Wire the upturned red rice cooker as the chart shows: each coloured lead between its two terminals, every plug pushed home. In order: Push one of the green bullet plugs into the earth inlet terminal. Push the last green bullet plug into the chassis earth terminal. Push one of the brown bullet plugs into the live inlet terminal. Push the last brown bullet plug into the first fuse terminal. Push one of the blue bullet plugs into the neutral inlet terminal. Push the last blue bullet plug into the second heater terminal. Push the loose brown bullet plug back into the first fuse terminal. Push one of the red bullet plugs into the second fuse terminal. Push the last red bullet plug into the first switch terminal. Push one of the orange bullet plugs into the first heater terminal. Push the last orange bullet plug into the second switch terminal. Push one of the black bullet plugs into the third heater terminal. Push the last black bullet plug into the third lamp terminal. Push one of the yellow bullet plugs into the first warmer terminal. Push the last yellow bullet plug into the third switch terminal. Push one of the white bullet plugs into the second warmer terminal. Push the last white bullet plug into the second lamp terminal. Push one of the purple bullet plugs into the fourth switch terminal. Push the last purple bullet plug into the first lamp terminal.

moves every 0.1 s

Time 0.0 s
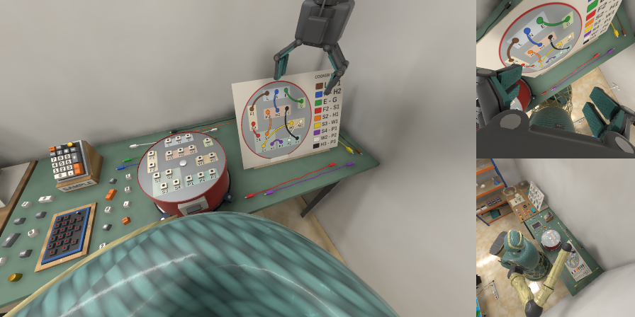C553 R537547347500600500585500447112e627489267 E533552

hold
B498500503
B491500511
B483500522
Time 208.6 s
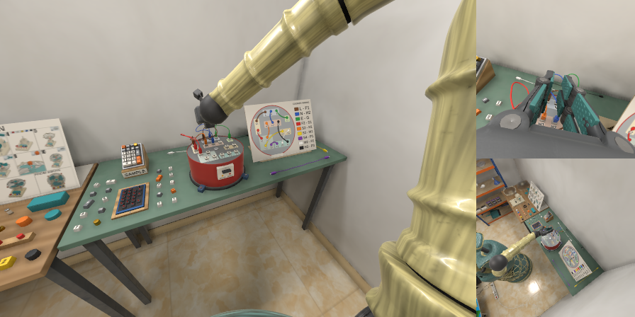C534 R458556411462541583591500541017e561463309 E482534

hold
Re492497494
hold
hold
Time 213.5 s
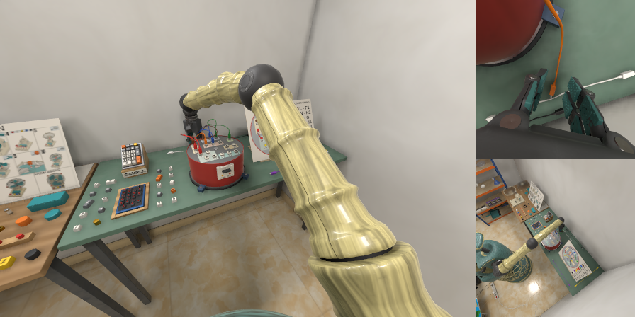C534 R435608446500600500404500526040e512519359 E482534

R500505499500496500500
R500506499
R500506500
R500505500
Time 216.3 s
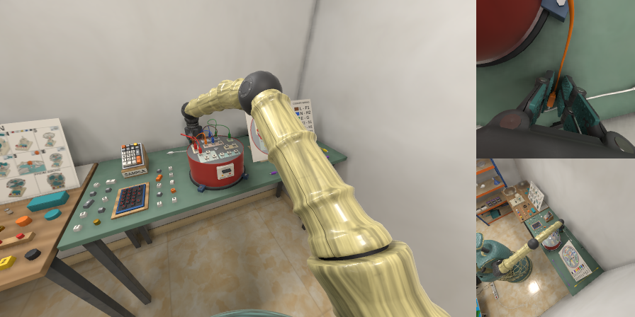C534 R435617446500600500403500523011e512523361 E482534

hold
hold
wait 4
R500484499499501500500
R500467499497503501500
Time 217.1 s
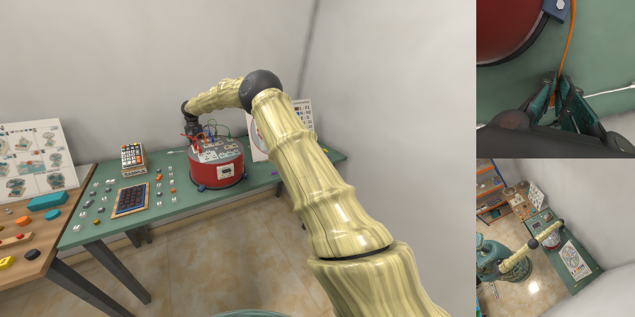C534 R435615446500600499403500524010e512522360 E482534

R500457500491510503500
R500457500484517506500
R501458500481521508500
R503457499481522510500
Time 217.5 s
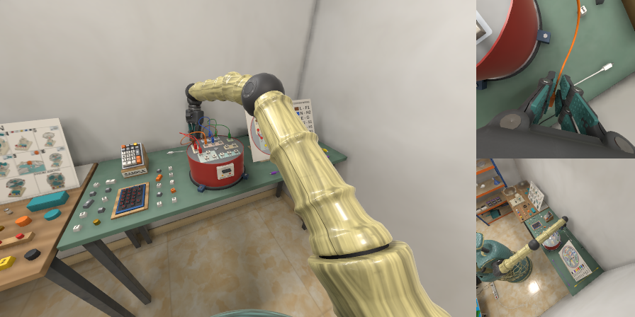C534 R435594445488597478412499548010e514524362 E482534

R504456498483521512500
R505457498484521513500
R506458497484521514500
R507458497484521515500
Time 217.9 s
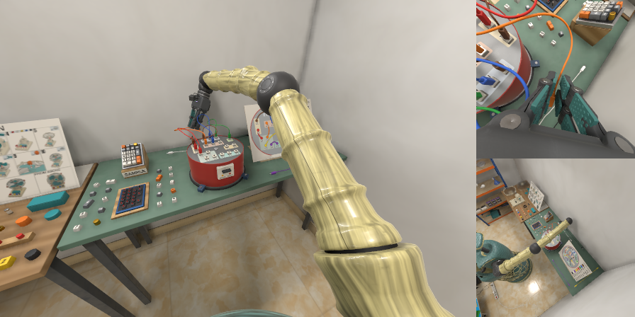C534 R437576444461585465431499573010e524523365 E482534

R509459496486521516500
R510459494487522518500
R512459491489522519500
R515461489491521519500
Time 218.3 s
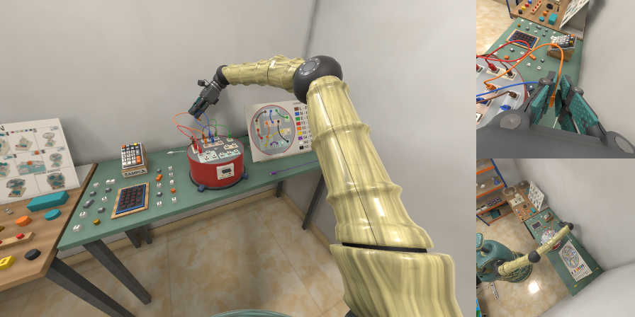C534 R442558442431565468458499591010e548515363 E482534

R518464485492521520500
R520466481494522520500
R524470474497524516500
R527475466498526510500
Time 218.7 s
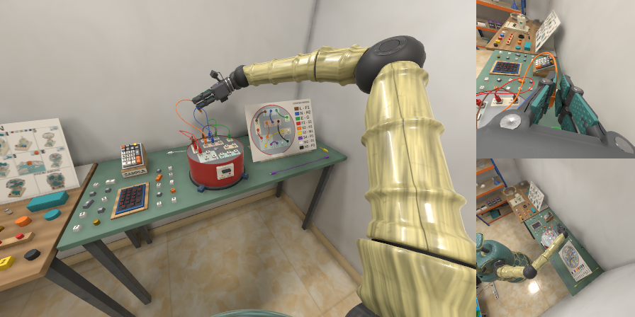C534 R451545433410543492490499600010e581506353 E482534

R525488458499526505500e567475452
R521501455500526502500
R516513453500527500500
R511521451500528499500
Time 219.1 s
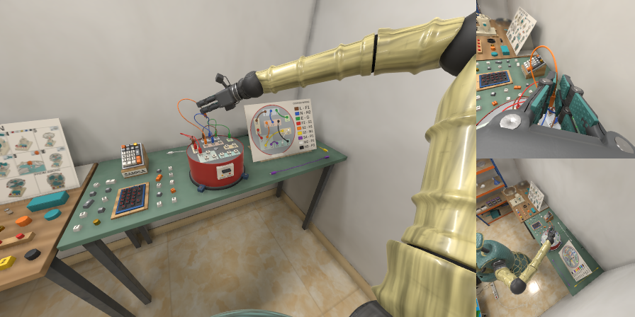C534 R460546414413540528530500595010e604494333 E482534

R508527450500529499500
R507532452500529499500
R506535462499527499500
R503537474499524499500e466478494
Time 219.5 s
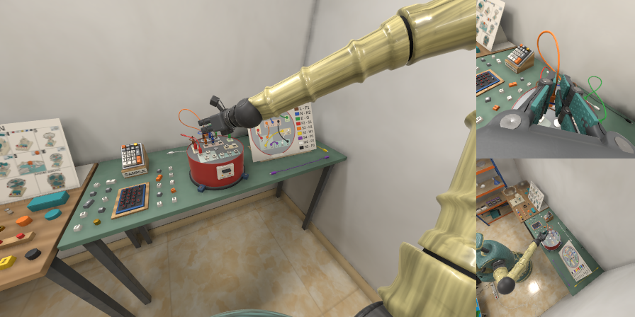C534 R464560396431540560566501575010e601480318 E482534

R501534486500516499500
R500529494500508499500
R500518499
hold
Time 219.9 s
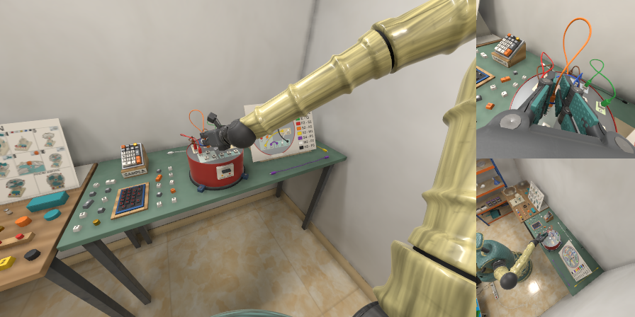C534 R464570393438540568574500567010e594480322 E482534

hold
hold
hold
hold
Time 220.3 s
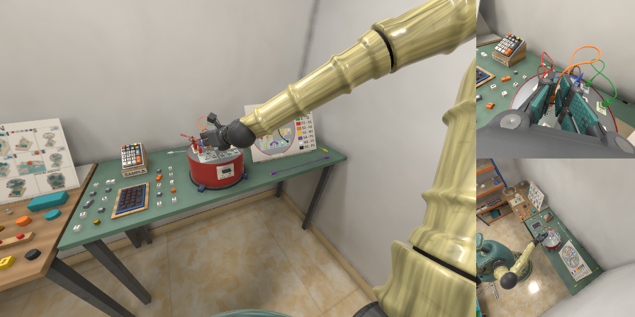C534 R464570393438540568574500567010e594480322 E482534

hold
hold
hold
hold
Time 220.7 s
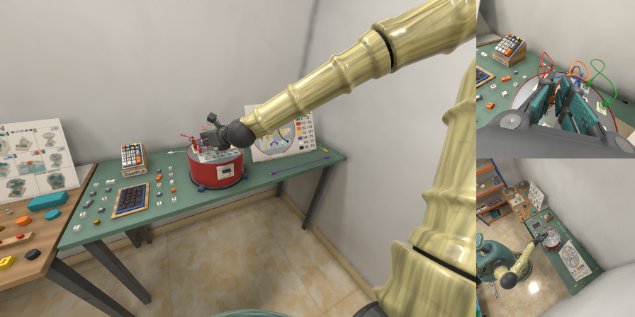C534 R464570393438540568574500567010e594480322 E482534

hold
hold
hold
R495506504
R492511509
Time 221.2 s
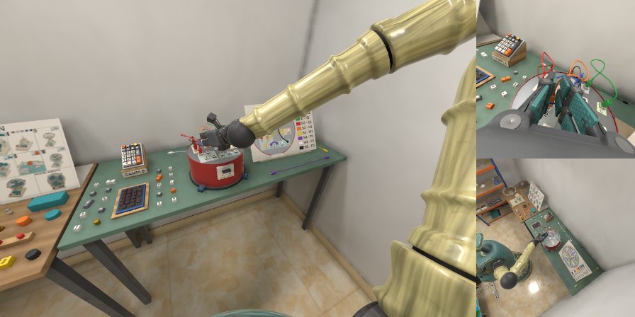C534 R463571394438540568574500567010e593480324 E482534

R494513508
R499509501
R502503496
R503502495
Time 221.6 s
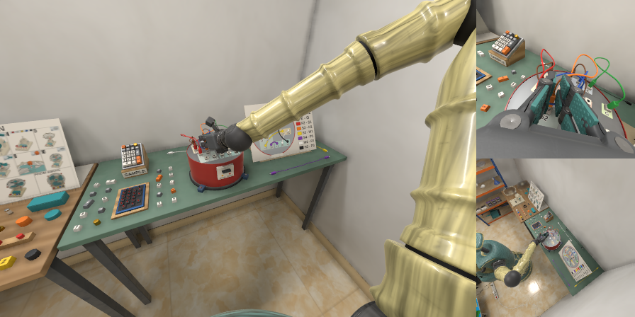C534 R462575396438540568574500567010e592483327 E482534

R504502494
R505503493
R505504493499500499497
R504506494499500499490
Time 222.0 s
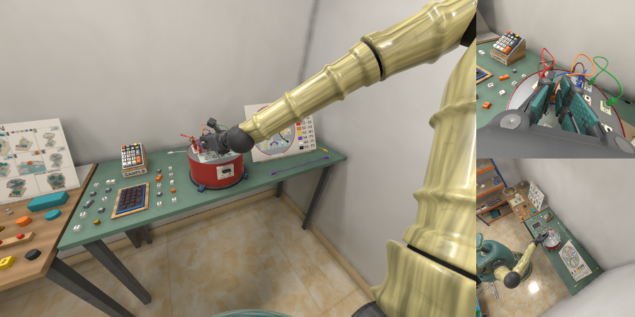C534 R463575394438539568574500567011e593483327 E482534

R502507496
R501509497
R500510498
R500511498
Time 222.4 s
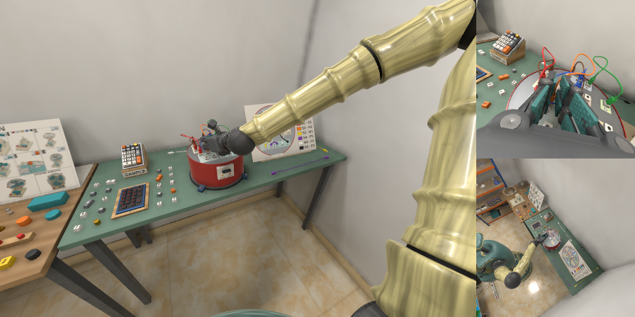C534 R464575394438538569574499567010e594484328 E482534

R500511498
hold
R500506498
R500503499
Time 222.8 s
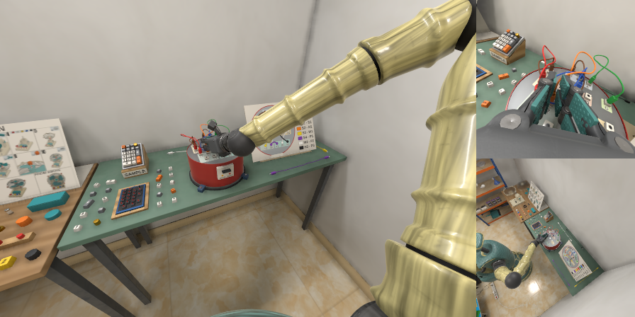C534 R464576394438538569574499567010e594484328 E482534

hold
hold
R500503498
hold
R500500500500500500500
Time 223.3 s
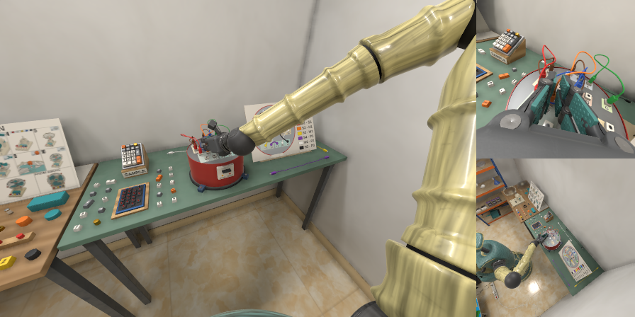C534 R464576394438539568574500567010e593484328 E482534

hold
hold
hold
R499500500500500500510
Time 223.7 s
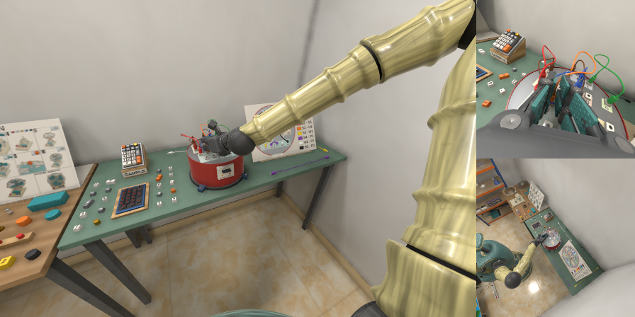C534 R464576394438539568574500567010e594484328 E482534

R500500500500500500507
hold
hold
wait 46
R500499499
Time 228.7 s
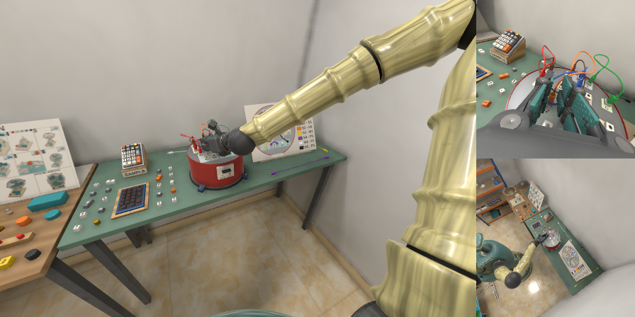C534 R464576394438539568574500567017e594484328 E482534

R507495490499500499500
R516488479498502499500
R524476470499509500500e516481463
R528468467499517501500e507473453
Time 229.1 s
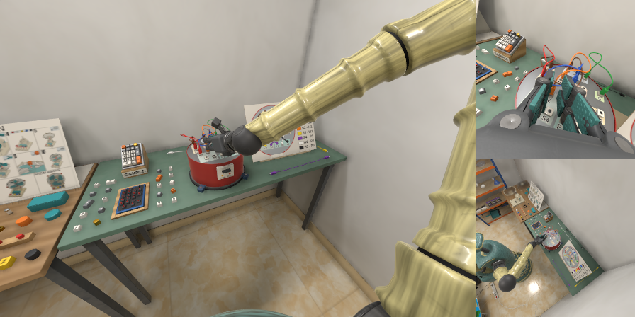C534 R470571386442540571578500563017e598479318 E482534

R518463486499522501500e490472461
R500460511499524501504e476481485
R485472536498524501500e455485506
R478486549499523501500e434486516
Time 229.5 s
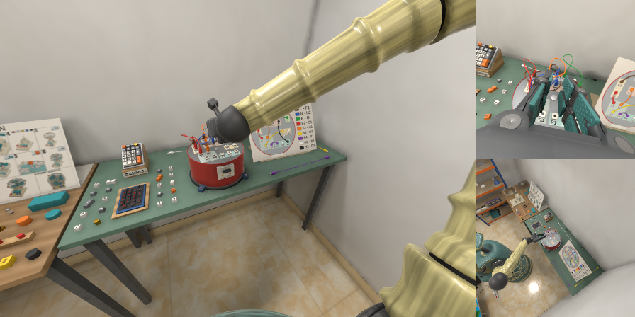C534 R473556389467541585594504535021e590470309 E482534

R474494554500524502500e423490521
R473498555500524502500e421497523
R474499556500523502500e424504524
R474500555498522502500e430512526
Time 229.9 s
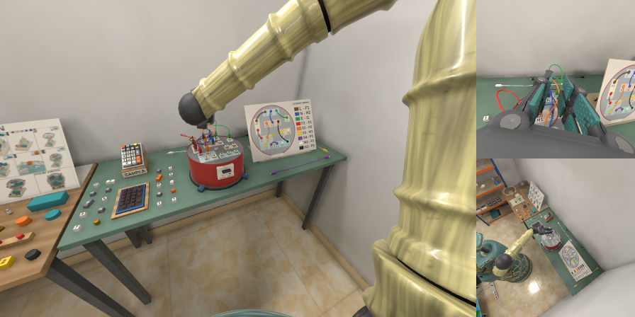C534 R462555412496542591600506501021e558468318 E482534

R475501554492521503500e443520531
R477504553484520505500e458529537
R479509552481519507500e467537543
R480515551480518509500e468544546
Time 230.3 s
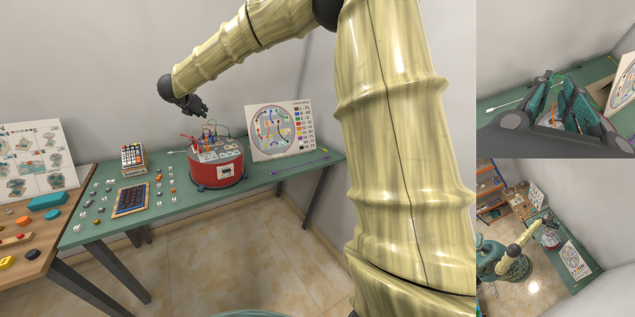C534 R451556435520560578595509469021e537480334 E482534

R481522547481517511500
R483528544482517512500
R487534540484517513500
R488541536484517515500
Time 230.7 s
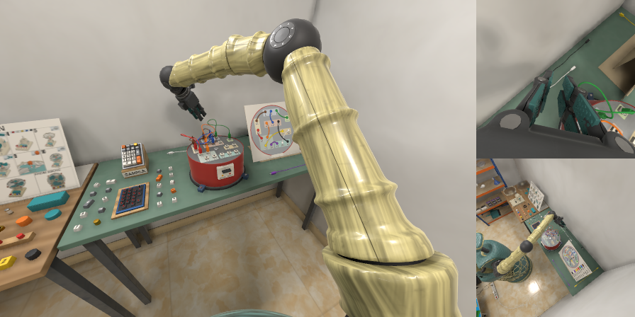C534 R444568454524583550581511442021e524503352 E482534

R491545530486516516500
R493548526487517517500
R494550521489517518500
R495552518490516519500
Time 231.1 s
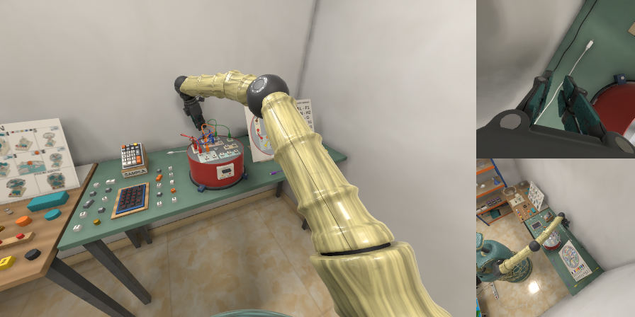C534 R440589465511596525560514421021e517528365 E482534

R497549514492514518500
R499545509493513516500
R499535504496508511500
R500526501499504506500e509508505
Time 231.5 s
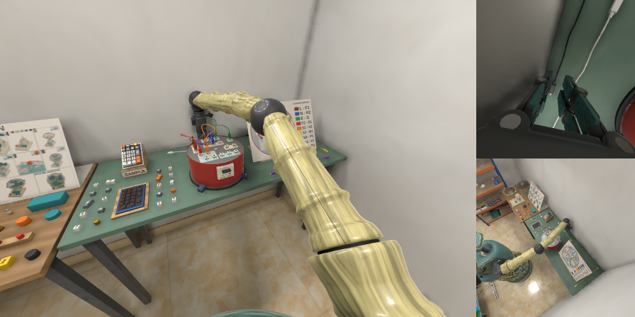C534 R439608470493599513541515410021e521543371 E482534

R500514500e504501501
Re502501501
hold
hold
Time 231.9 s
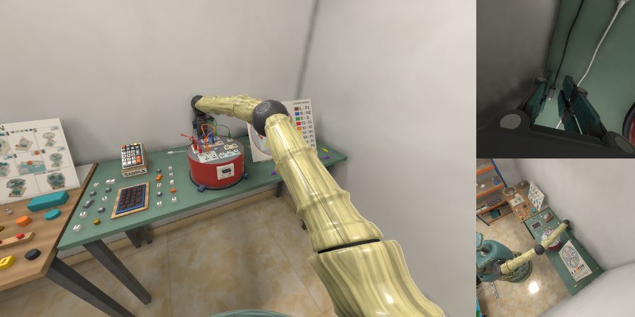C534 R439612470492599514540516410021e522543372 E482534

hold
R500501500
R501504501500500499500
R501505502501500498500
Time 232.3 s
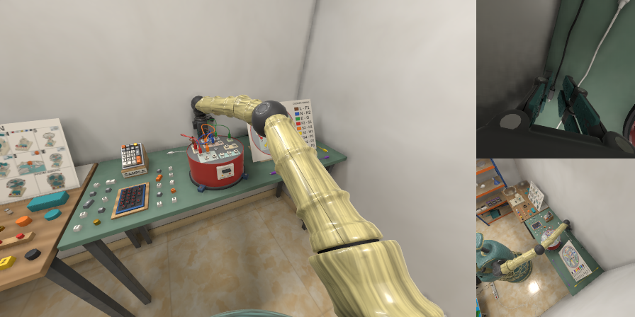C534 R439613470493599514540516410021e522544372 E482534

R501505501
R501505500500500499500
R501505500
R499506500
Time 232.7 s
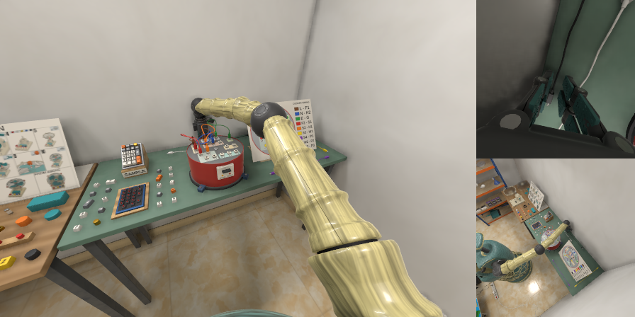C534 R439615471494599514540515410021e521545372 E482534

R499504500
R500503500
R500502500
R500500500
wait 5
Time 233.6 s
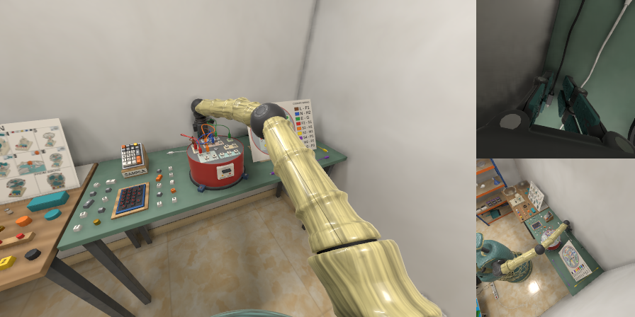C534 R439616471494599514540516410021e521546372 E482534

R500500500500500500488
hold
R500499500
hold
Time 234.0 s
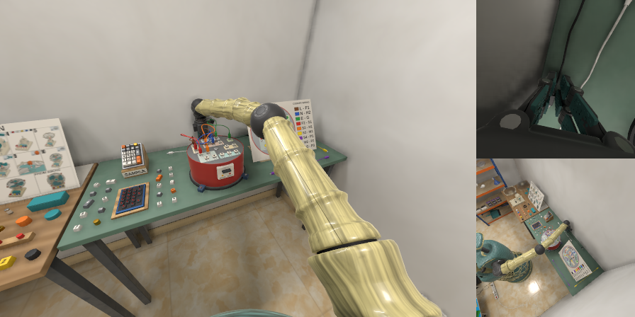C534 R439616471494599514540515410011e521546372 E482534

hold
R500500500501500500497
hold
hold
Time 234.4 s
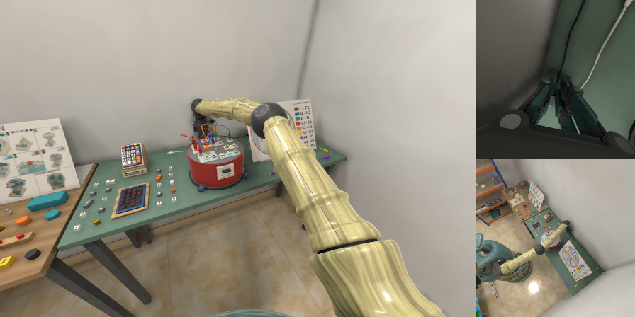C534 R439616471494599515540516410010e522545372 E482534

hold
R500484499500500499500
R501467497500500497500
R503450493502501492500
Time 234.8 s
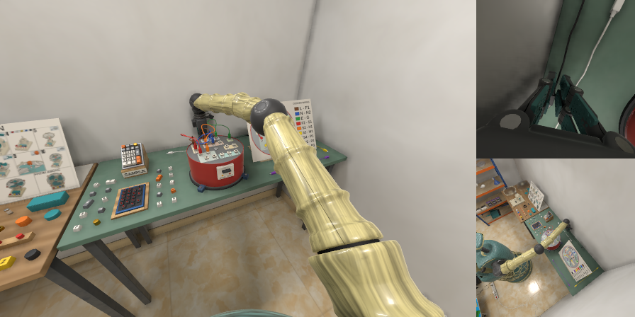C534 R440609470495599515541516410010e521542371 E482534

R505443488504502486500
R507439485505503483500
R509440482505502482500
R511441481504501481500e481465477
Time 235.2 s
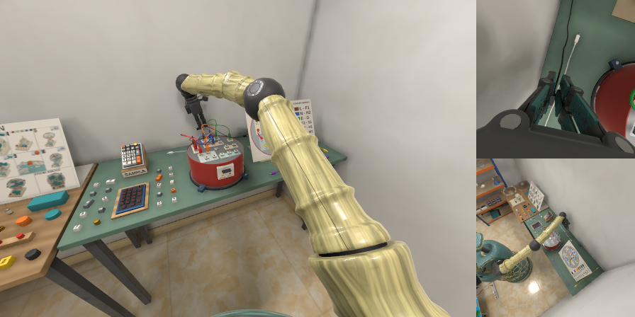C534 R444582463521595523542512410010e515527364 E482534

R511445481504498482500e484465478
R509452483505489484500
R510459484505480486500
R512465482506476488500
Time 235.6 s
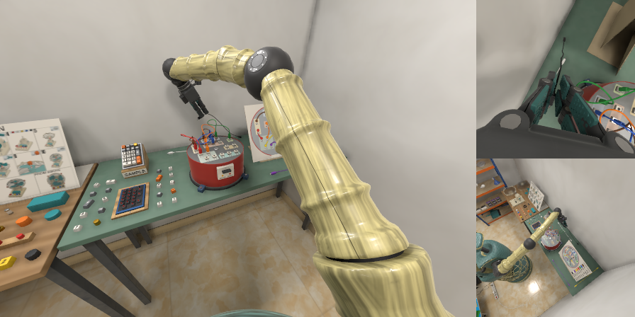C534 R448562456535586537561509421010e515511355 E482534

R513468479506475489500
R515472475507475490500
R517478473508475491500
R520484470509475492500
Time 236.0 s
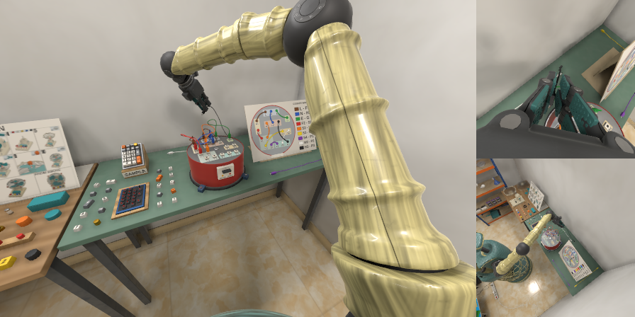C534 R455551445528575559587506451010e533491345 E482534

R520489467509475493500
R521496466510474494500
R521502466510474496500e557478472
R521509466511475497500e558486475
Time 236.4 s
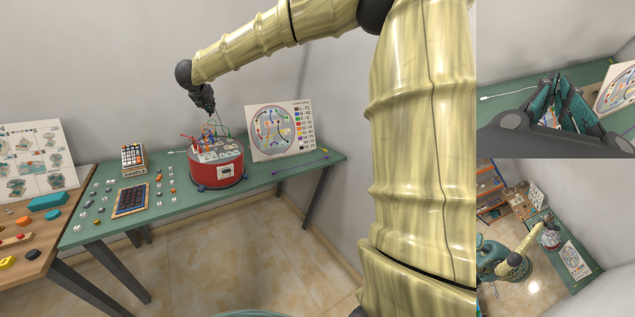C534 R463550433510564576599504484010e558479333 E482534

R521514467511475497500
R519521470511474499500
R517527475511475500500
R512530481510477501500e556529510
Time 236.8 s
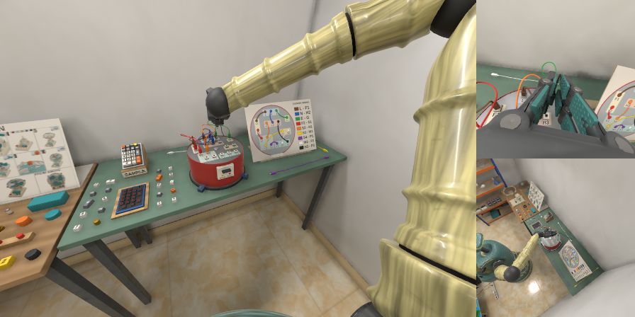C534 R472560419477547585597500526010e583480328 E482534

R507530488509480501500e549536518
R504528494505488501500e531531518
R502523498502495501500e513520514
R499512500e504510508
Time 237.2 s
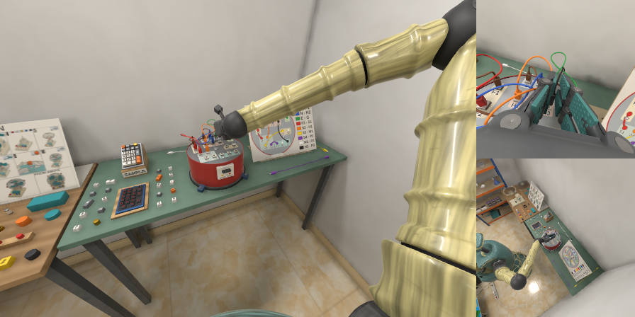C534 R474571416463541583591499541010e597492334 E482534

Re501503503
hold
R500500500
hold
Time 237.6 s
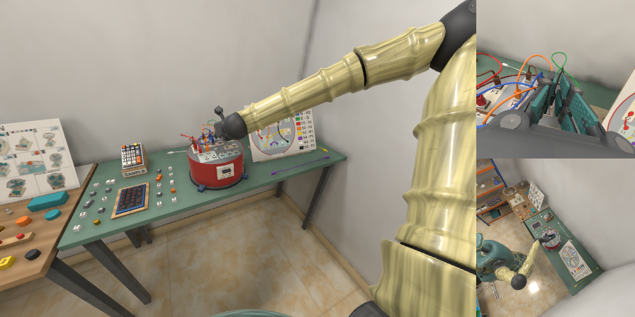C534 R474571416463541583591499541010e598493335 E482534

hold
R500498499
R504490490
R508481481
R510476476
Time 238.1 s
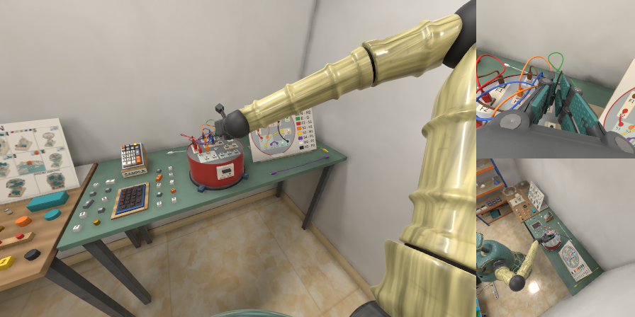C534 R476567412463541583591499541010e600490331 E482534

R509478479
R506485486
R502493494
R496507506e497506509
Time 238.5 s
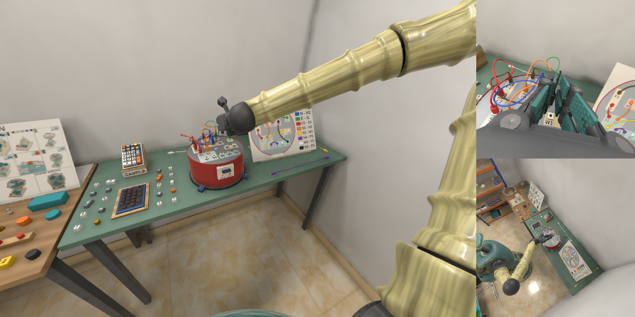C534 R479560406463541583591499541010e604486324 E482534

R492518517
R491523522
R491520521
R493514514500499501500
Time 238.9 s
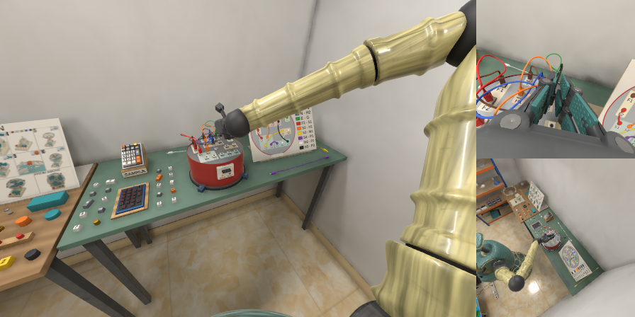C534 R475568414463541583591499541010e599491332 E482534

R496509509
R498505504
hold
hold
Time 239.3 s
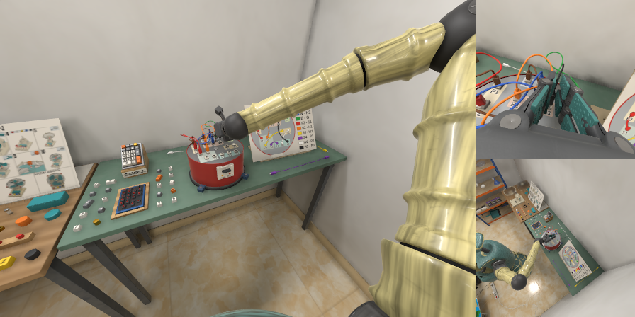C534 R474571416462541583591500541010e598493335 E482534

hold
hold
hold
hold
